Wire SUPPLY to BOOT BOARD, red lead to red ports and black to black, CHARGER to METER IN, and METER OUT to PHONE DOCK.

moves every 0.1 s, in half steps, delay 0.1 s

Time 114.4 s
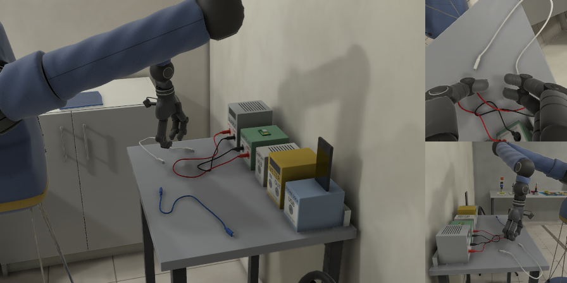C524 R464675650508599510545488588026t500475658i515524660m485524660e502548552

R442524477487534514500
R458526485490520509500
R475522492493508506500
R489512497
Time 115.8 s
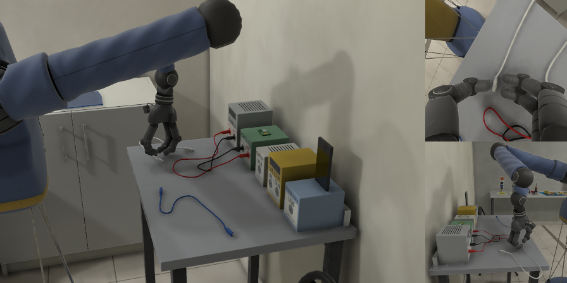C524 R455684648486597482563523574016t500480658i515519660m485519660e501557567

R499510504t500503500e492498523
R498514499t500501499i500498499m500498499
R499512498t500506497i500494498m500494498
R498508501t500501500i500499500m500499500
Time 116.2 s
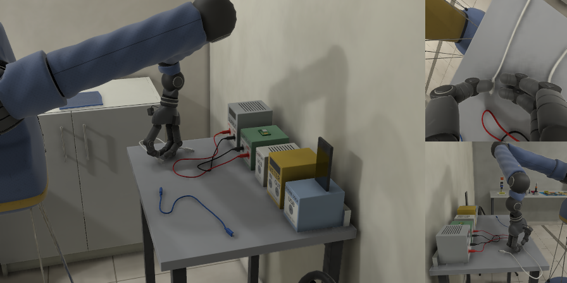C524 R455687648482596477563529572010t500483658i515515659m485515660e498555574

Rt500504499i500496499m500496499
Rt500498502i500503501m500503501
hold
Rt500496503i500503501m500503501
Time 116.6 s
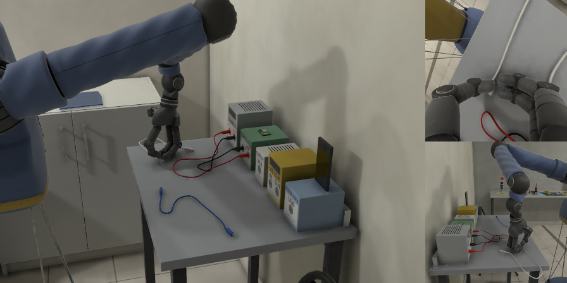C524 R455688648482596477563529572005t500485657i515513659m485513659e499556574

Rt500497503
R498502501
R498504501
hold
Rt500497503
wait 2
R495502495
R492500494t500498503
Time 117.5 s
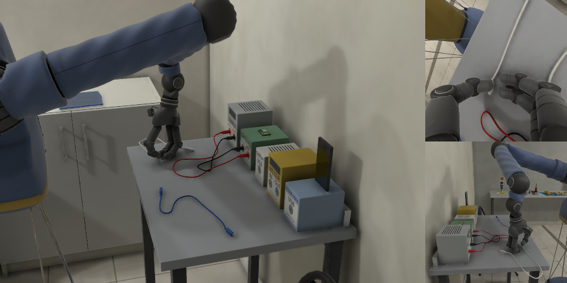C524 R455688649482596477563529572009t500484658i515515660m485515660e499556574

R490500492502500499500t500498504
R490502492503500497500
R490504492505500495500
R490506492506500492500
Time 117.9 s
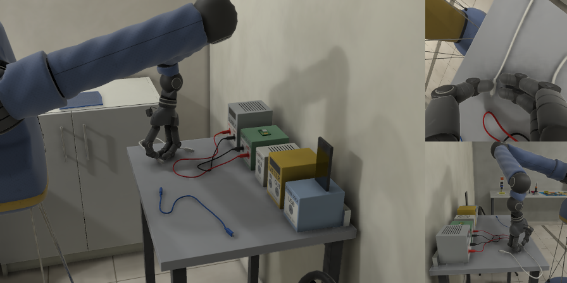C524 R454687647482596478563528573009t500484659i515515660m485515660e499555572

R490506492507500494500
R488502493505500496500
R487500491503500497500t500501498
R488500493505500495500
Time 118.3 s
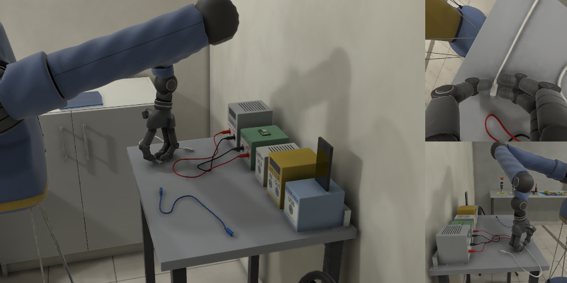C524 R452689645486597482564523574011t500481662i515515660m485515660e500556570

R490500494511500489500t500502497
R493502496517498481500e503488481
R495502495519498480500
R496504499516500483500e516532477
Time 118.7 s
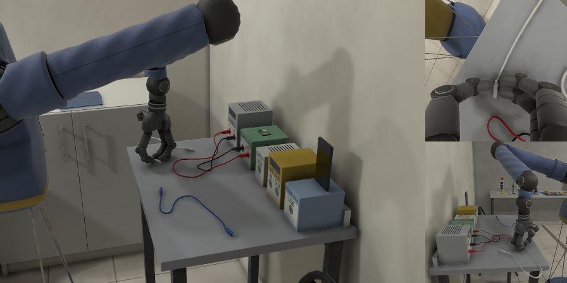C524 R451689644495599490565511575009t500483659i515515660m485515660e500554567

R498502501509500489500e519546480
hold
hold
hold
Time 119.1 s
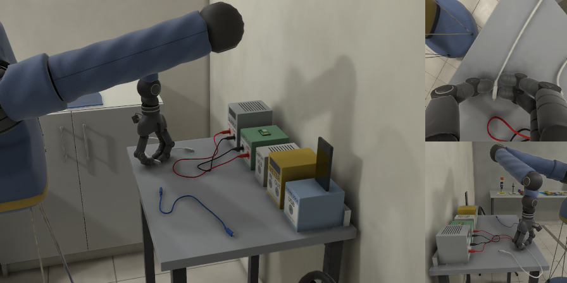C524 R451690644503600498565500576009t500484658i515515660m485515660e503559564

Ri500500501
hold
R498500501
hold
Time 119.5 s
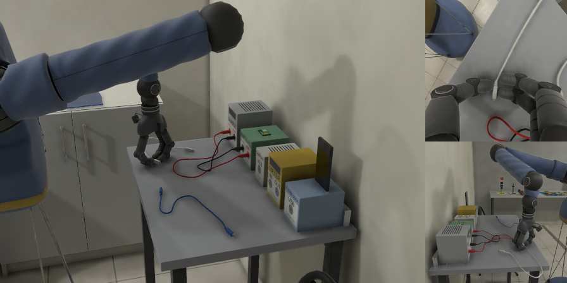C524 R451690644503600497565500576009t500484658i515515660m485515660e502559564

hold
R498482501e503502489
R499464502499500502500e502500485
R500466506489500511500e496488501
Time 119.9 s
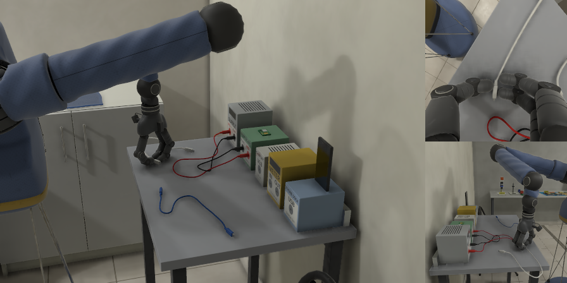C524 R451689644503600497565500576009t500484658i515515660m485515660e503559564

R505480509477500521500e482468532
R508496512470500525500e479476551
R506502513472500524500e485502552
R502510508482498517500e496520532
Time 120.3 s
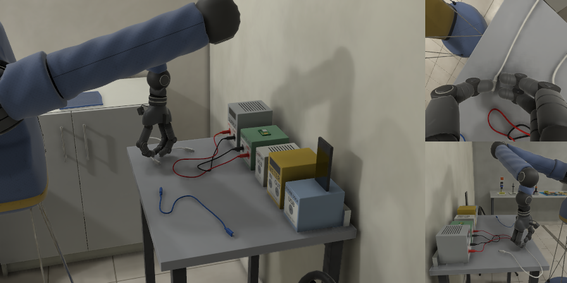C524 R452684645490598484564519575009t500484658i515515660m485515660e500554569

R501512502e500516515
R498514499
R498512501
hold
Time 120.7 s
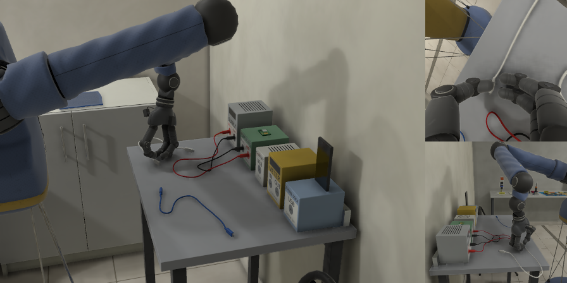C524 R452687646483596476561529573009t500484658i515515660m485515660e499557573

R498502501t500500501
R498502501
hold
hold
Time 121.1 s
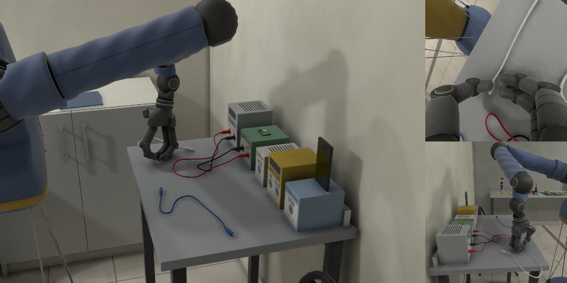C524 R452688646483596476561529573009t500484658i515515660m485515660e499558573

R496502499t500500502
R493500496
R492502492501500498500
R492502492503500497500
R492504494505500495500t500497503
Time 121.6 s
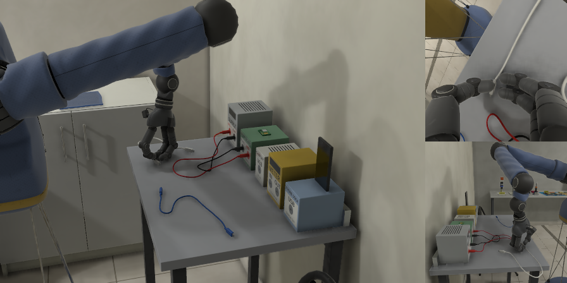C524 R451688645483596476561529573007t500485657i515515660m485515660e500557573

R493504496505500495500
R495504495
Rt500497503
Rt500498502
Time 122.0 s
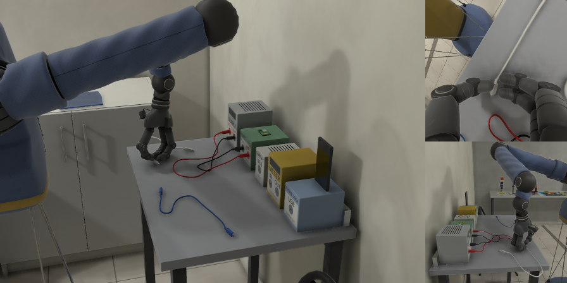C524 R450688644486597479562525574009t500483659i515515660m485515660e500557571

R499500502t500500501
hold
Rt500501500
Rt500501499
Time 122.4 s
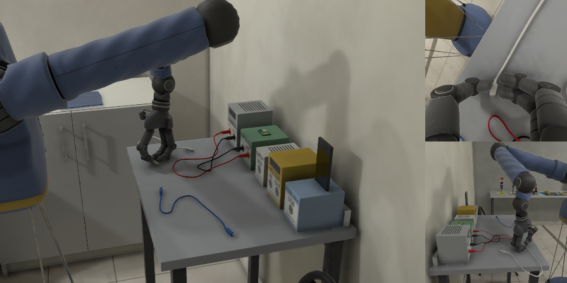C524 R450688644486597479562525574011t500482661i515515660m485515660e500558571

hold
Rt500502498
hold
Rt500501499
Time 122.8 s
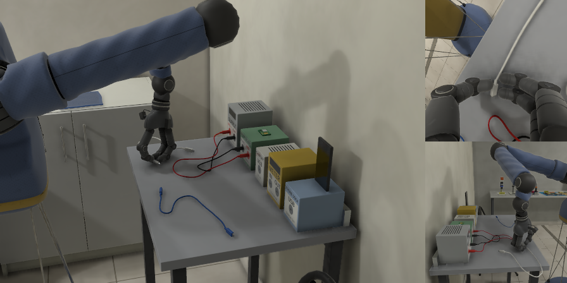C524 R450688644486597479562525574010t500483660i515515660m485515660e500558571

hold
hold
hold
R496500499505500495500
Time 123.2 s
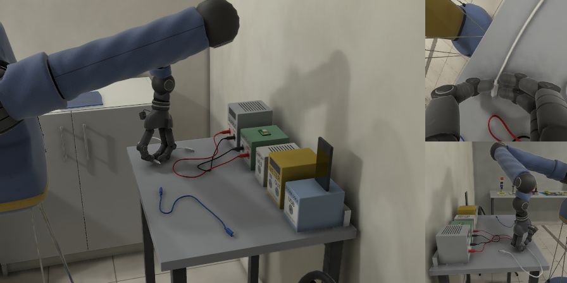C524 R450688644486597479562525574009t500484659i515515661m485515660e500558571

R495502497510500491500
R495502495513500488500
R495502497515500487500
R496502499515500487500
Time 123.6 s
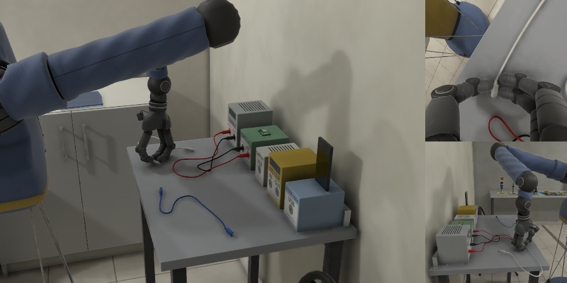C524 R450689643491598485563517575009t500484659i515515660m485515660e501557568

R496502501513500488500i500500499e501494487
R499502502511500489500
R499502502509500489500
R498502501507500494500
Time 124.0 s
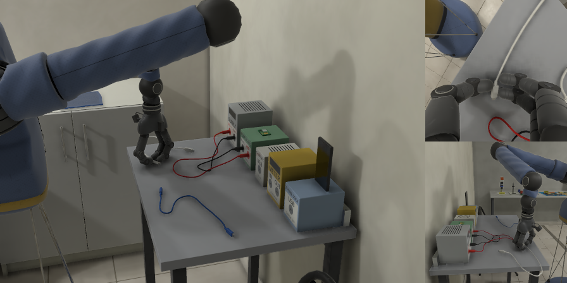C524 R450690644500600495564504576009t500483659i515515660m485515660e501556566

hold
Ri500500501
hold
hold
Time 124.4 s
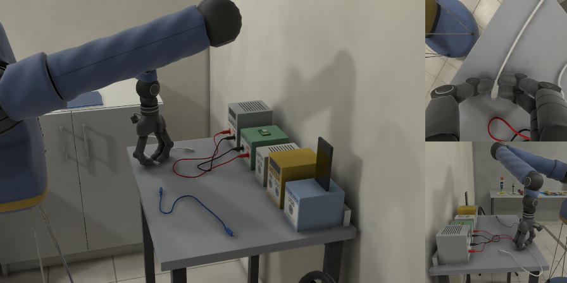C524 R450690644503600498564500576009t500483659i515515660m485515660e501556565

Ri500501501
Rt500500499
Ri500495500m500495500
hold
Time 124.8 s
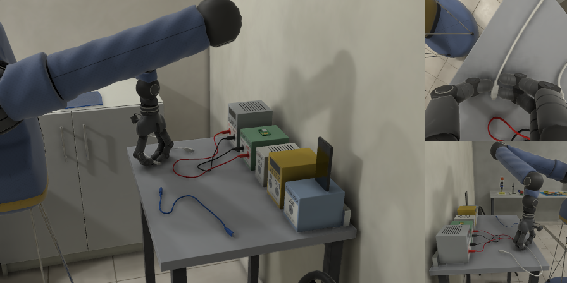C524 R450690644503600498564500576009t500483659i515515660m485515660e501556565

Rm500501500
Ri500495500
Rt500501500i500495500
Ri500495500
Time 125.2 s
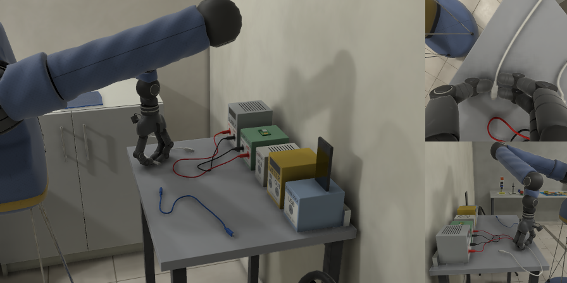C524 R450690644503600498564500576008t500482658i515511660m485514660e501556565

Ri500495500
Ri500495500
Rt500503499i500498499m500498499
Rt500510495i500493496m500492497
